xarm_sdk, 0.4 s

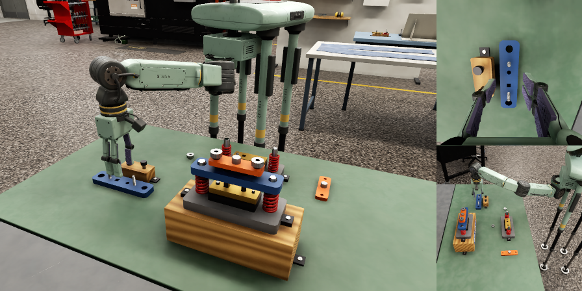R 849 163 76, 0 0 -100, 96 28 0, 52. Base. Camera 1247 817 505, -69 -56 -46, -63 77 1
arm.set_servo_cartesian([849.4, 162.9, 75.7, -179.9, 0.0, 106.4])
arm.set_gripper_position(371)
base.move(0.0, 0.0, 0.0)

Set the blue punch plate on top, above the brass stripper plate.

arm.set_servo_cartesian([853.2, 156.0, 58.1, -179.9, 0.0, 106.3])
base.move(0.1, 0.2, 0.0)
